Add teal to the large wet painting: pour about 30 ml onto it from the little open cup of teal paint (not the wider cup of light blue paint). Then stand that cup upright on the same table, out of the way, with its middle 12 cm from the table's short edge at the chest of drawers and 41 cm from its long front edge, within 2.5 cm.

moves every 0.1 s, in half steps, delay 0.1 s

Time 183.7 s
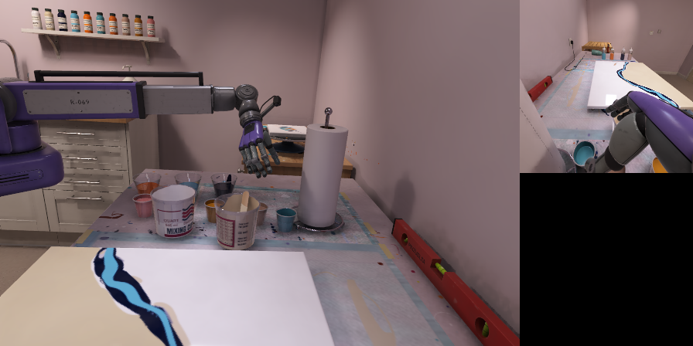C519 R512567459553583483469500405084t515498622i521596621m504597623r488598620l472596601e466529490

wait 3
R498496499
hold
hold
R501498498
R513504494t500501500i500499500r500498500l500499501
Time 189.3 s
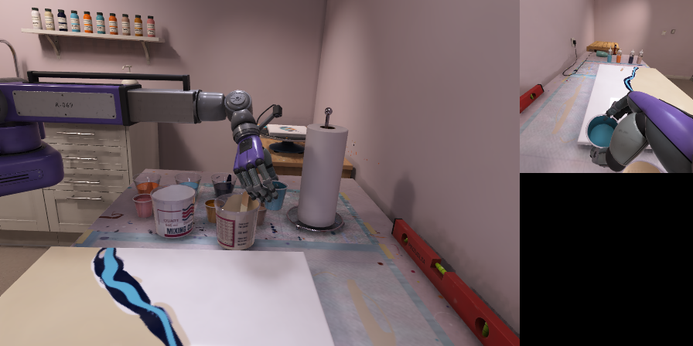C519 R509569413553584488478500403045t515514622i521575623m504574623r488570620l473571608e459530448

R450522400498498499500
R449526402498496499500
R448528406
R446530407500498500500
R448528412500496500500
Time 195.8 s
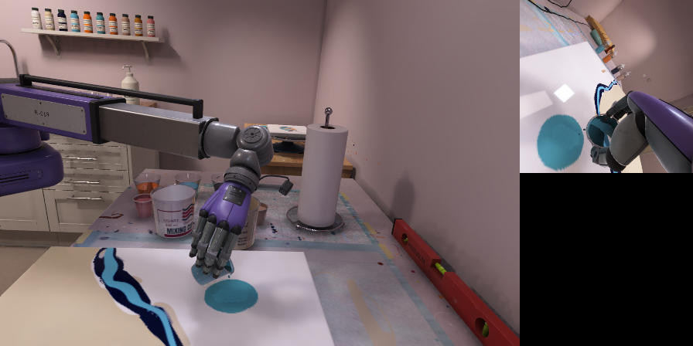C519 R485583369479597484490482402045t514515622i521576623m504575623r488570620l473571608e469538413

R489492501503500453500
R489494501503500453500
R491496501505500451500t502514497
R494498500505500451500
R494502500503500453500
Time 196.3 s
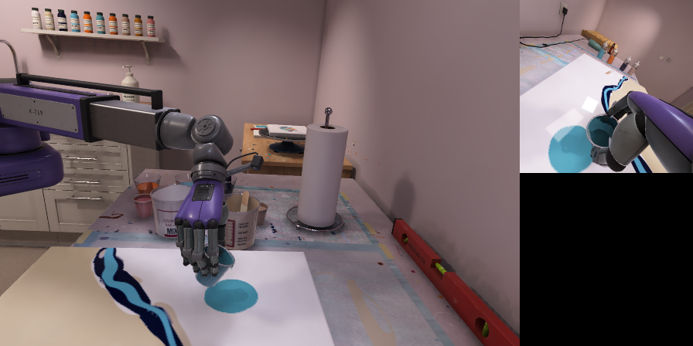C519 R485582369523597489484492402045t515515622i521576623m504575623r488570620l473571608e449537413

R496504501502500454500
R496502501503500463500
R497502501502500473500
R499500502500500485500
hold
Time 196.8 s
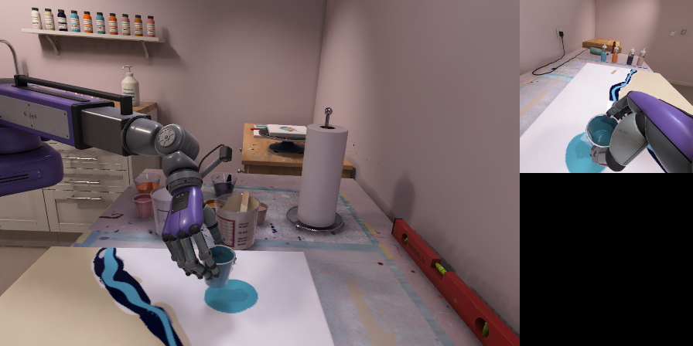C519 R485583369553584491483500401045t516515622i521576623m504575623r488570620l473571608e438541413

hold
hold
Rt500513497
hold
hold
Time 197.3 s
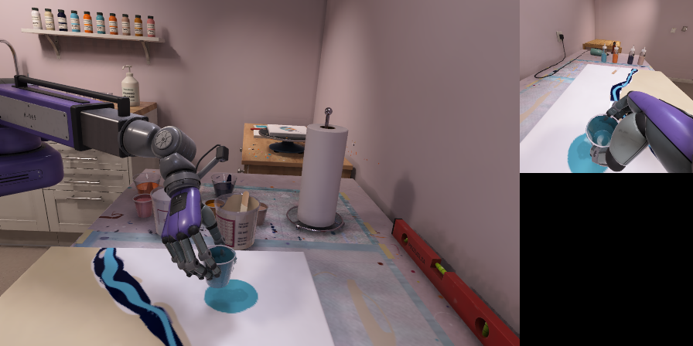C519 R485583369553584491483500401045t515515622i521576623m504575623r488570620l473571608e438541413

hold
hold
hold
R500492515500498500500
R502486534500496500500
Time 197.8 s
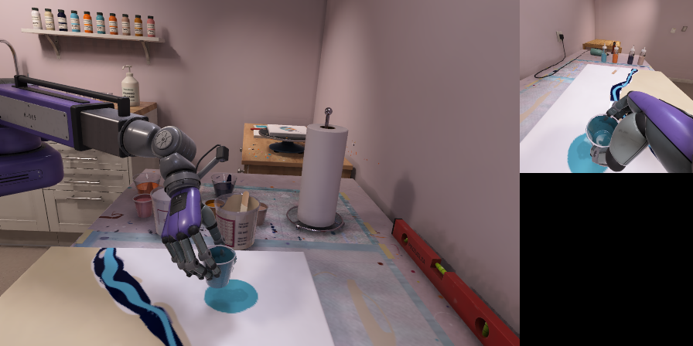C519 R485583369553584491483500401045t515515622i521576623m504575623r488570620l473571608e438541413

R503476558500494500500
R505466577500492500500
R506460594500490500500
R508458607500488500500
R509458616500486500500
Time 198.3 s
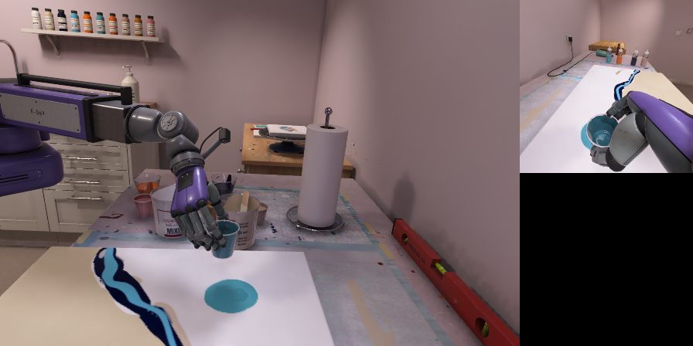C519 R486575388554584494490500401045t515515622i521576623m504575623r488570620l473571608e435534430

R508458618503486499500
R509462616503484499500
R509464616502482501500
R508468618500482500500t499513497m501494498
R509470623500480500500
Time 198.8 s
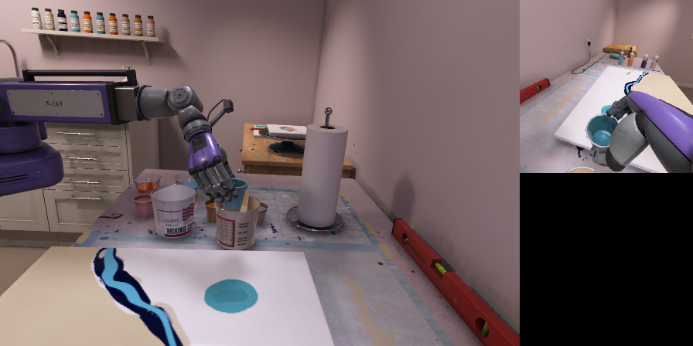C519 R488565419554584502503500400045t515515622i521576623m504575623r488570620l473571608e432526452

R509476623502478501500
R508480620502478501500
R508484618503476499500
R510488621503474499500
R509494623502470501500
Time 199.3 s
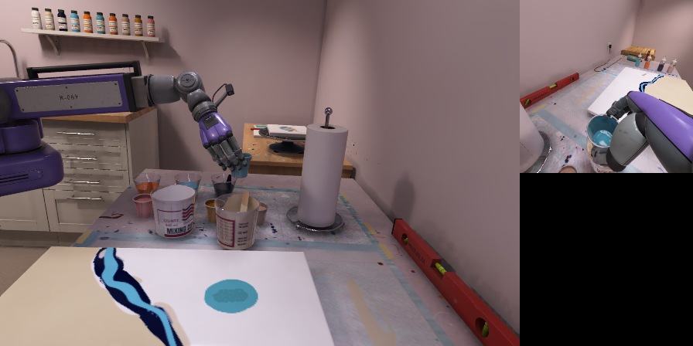C519 R491559451553584512523500403045t514515622i521576623m504575623r488570620l473571608e430522472

R507498622500468500500
R507504622500466500500
R505510621502466501500
R504516619502464501500t501512498
R505522617503460499500
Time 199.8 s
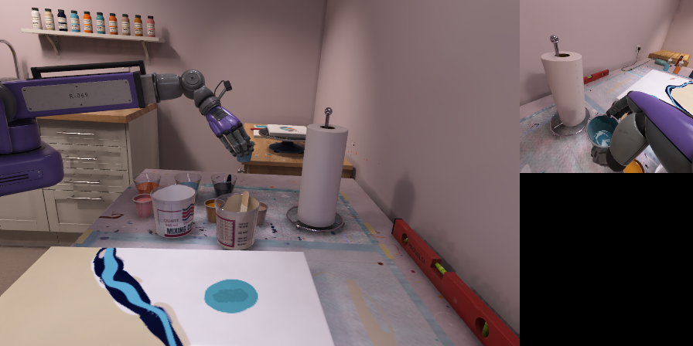C519 R492560484547584526549500413045t514515622i521576623m504575623r488570620l473571608e428523489

R502526612503460499500
R500528605502460501500
R500532599502460501500
R499536596502460501500t502513498
R498542592502460501500
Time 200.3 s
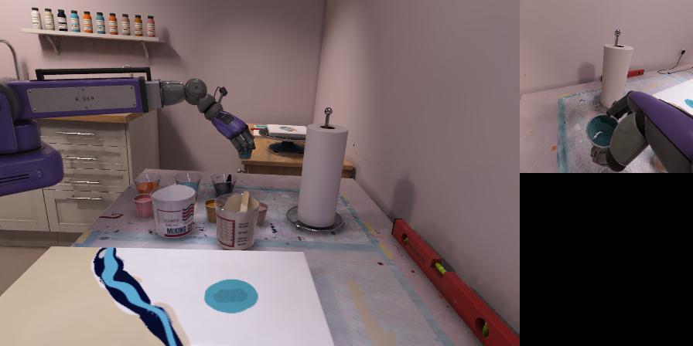C519 R492568513535584541576500435045t514515622i521576623m504575623r488570620l473571608e428530500

R498546585502460501500
R497554583502460501500
R496560578503460499500
R495566568503464499500
R498570554502472501500
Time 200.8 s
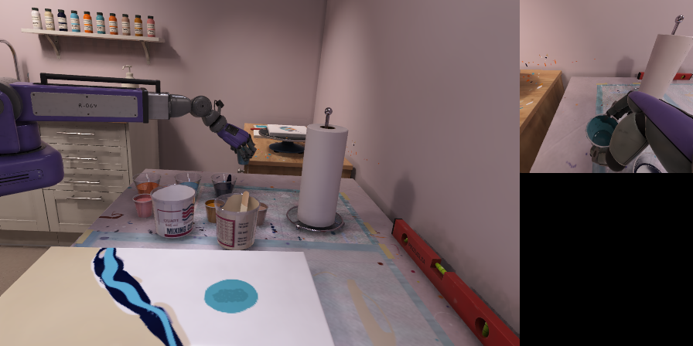C519 R490582535518584551594500466045t516515622i521576623m504575623r488570620l473571608e431542507

R499568537500482500500
R500564521500488500500
R498554508
R499544502
R500532500
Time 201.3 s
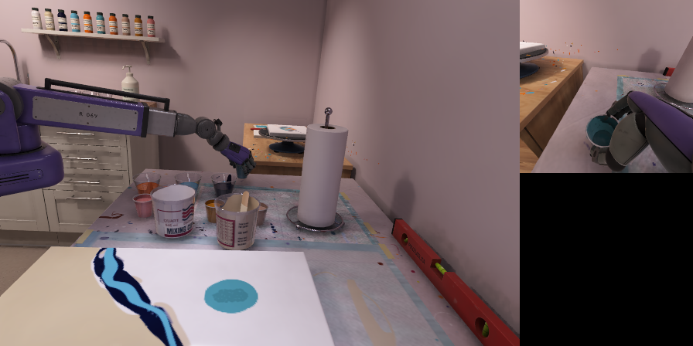C519 R489599543511584553598500478045t516515622i521576623m504575623r488570620l473571608e433555509

R500520500
hold
hold
R501500498
hold
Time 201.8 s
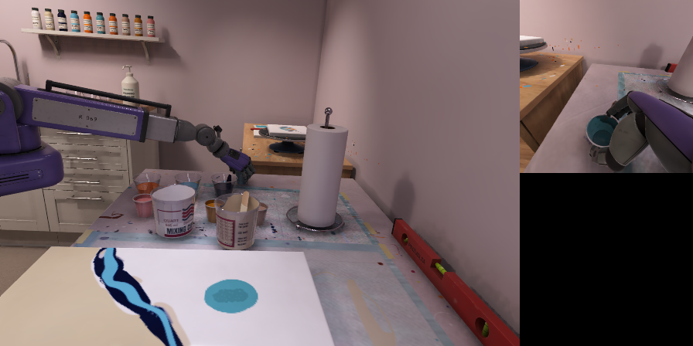C519 R489603543512584553598500478045t516515622i521576623m504575623r488570620l473571608e433557510

Rt499510498i500495500m500496499
R498500499t499503500i500498500m500499500
R498502499t500499500i500501500m500501500
Rr500501500l500501500
Rt500499500i500501500m500501500r500502500l500502500
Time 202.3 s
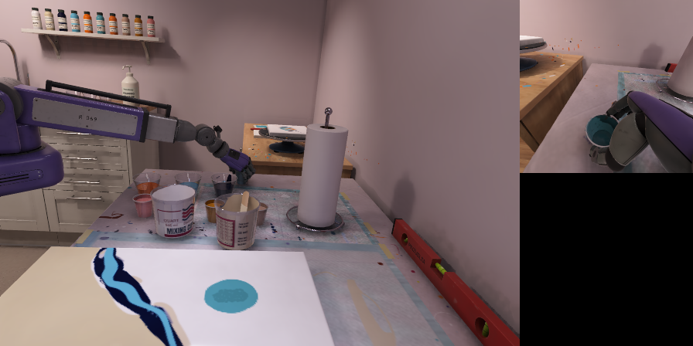C519 R489603543511584553598501478048t516514622i521577623m504576623r488570620l473571608e433558509

Ri500501500m500501500
Rt500497500i500503500m500503500r500504500l500504500
Rt499494499i500507500m500508500r500508500l500508499
Rt499492499i500510500m500511500r500514500l500513498
R499492496t499492500i500511500m500512500r500517500l500515496
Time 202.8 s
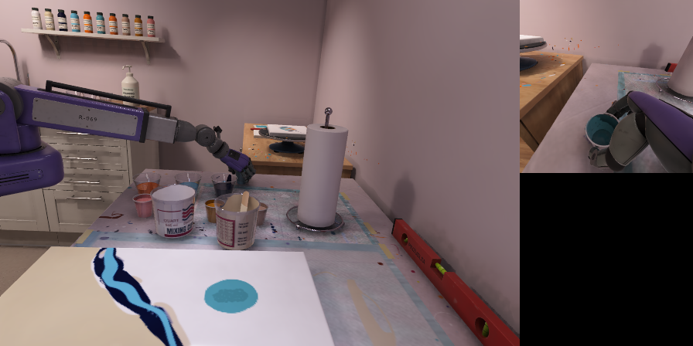C519 R489603543512584553598501478058t516509622i521582623m504581623r488576620l473578607e433558509

R499484491t500491500i500511498m500512500r500516500
R497472484t500490500i500510498m500512500r500512500l500511496
R495462477t500489500i500510497m500512500r500512500l500508497
R491448468t500491500i500509497m500511500r500512500l500508496
R490438459t500494500l499507496
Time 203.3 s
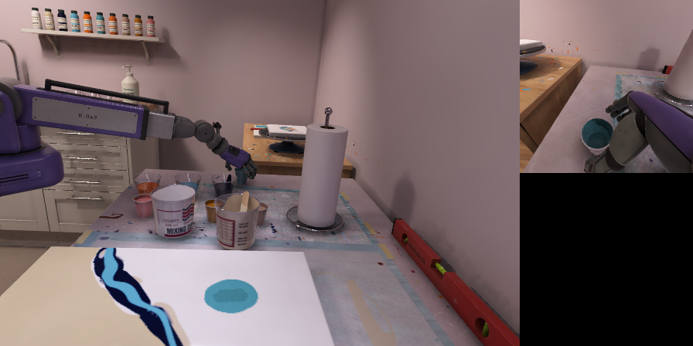C519 R489597539512584553598500478090t515494622i521599621m504600623r488599620l473595602e432551505

R488432452
R489432450
R489440455
R491452463
R494464473
